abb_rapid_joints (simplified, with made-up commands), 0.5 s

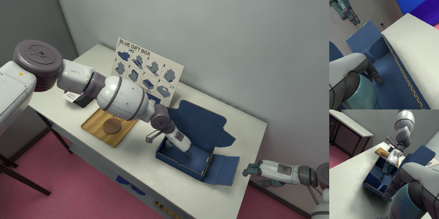R joints 57 49 -46 74 111 -83 -83, 679 -318 133, -1 22 -98, -7 97 22, 27, tips 21 24 153, 22 90 154, 9 54 93. L joints 95 30 -121 90 -72 22 140, 657 8 23, 8 2 -100, -14 99 1, 49, tips 23 -13 153, 20 -111 154, 8 -54 93. Torso joints 554. Camera 264 -98 883, 53 28 -80, 54 -84 7
T_ROB_R: MoveAbsJ [57.0,48.6,-45.6,73.8,110.6,-82.7,-83.1], v10, fine, tool0;
T_ROB_R: g_MoveTo 27.4;
T_ROB_R: Set_thumb [21.4,24.4,153.3];
T_ROB_R: Set_index [22.1,90.0,154.4];
T_ROB_R: Set_middle [8.5,54.5,92.9];
T_ROB_L: MoveAbsJ [95.4,30.3,-121.3,89.5,-72.3,21.9,140.0], v10, fine, tool0;
T_ROB_L: g_MoveTo 49.3;
T_ROB_L: Set_thumb [22.9,-12.8,153.4];
T_ROB_L: Set_index [20.3,-110.9,154.2];
T_ROB_L: Set_middle [8.3,-54.2,93.1];
Set_torso [553.9];

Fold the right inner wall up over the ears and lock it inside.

T_ROB_R: MoveAbsJ [56.5,47.4,-46.1,70.2,112.0,-82.4,-86.7], v80, fine, tool0;
T_ROB_R: g_MoveTo 24.6;
T_ROB_R: Set_thumb [21.3,27.5,153.3];
T_ROB_R: Set_index [22.1,88.3,155.5];
T_ROB_R: Set_middle [8.5,54.1,92.8];
T_ROB_L: MoveAbsJ [93.3,30.6,-120.2,88.3,-71.6,21.5,137.4], v40, fine, tool0;
T_ROB_L: g_MoveTo 47.3;
T_ROB_L: Set_thumb [24.3,-12.3,153.7];
T_ROB_L: Set_index [22.4,-103.9,154.8];
T_ROB_L: Set_middle [8.4,-54.2,93.2];
Set_torso [552.1];
